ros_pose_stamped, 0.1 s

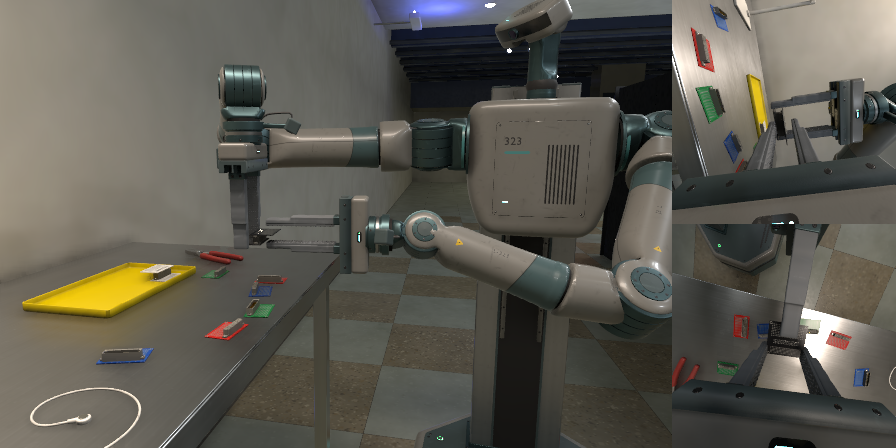R 486 -514 113, 0 0 -100, 98 18 0, 59. L 478 -466 123, 17 -98 0, 0 0 100, 29. Camera 1214 -125 274, -94 -29 -17, -29 96 0
right_pose: {position: {x: 0.4859, y: -0.5141, z: 0.1125}, orientation: {x: -0.640, y: -0.768, z: 0.000, w: 0.001}}
right_gripper: {position: 0.0589}
left_pose: {position: {x: 0.4778, y: -0.4662, z: 0.1225}, orientation: {x: 0.706, y: 0.062, z: 0.061, w: 0.703}}
left_gripper: {position: 0.0286}

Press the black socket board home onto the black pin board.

right_pose: {position: {x: 0.4858, y: -0.5141, z: 0.1126}, orientation: {x: -0.640, y: -0.768, z: 0.000, w: 0.000}}
right_gripper: {position: 0.0469}
left_pose: {position: {x: 0.4775, y: -0.4663, z: 0.1233}, orientation: {x: 0.705, y: 0.062, z: 0.061, w: 0.704}}
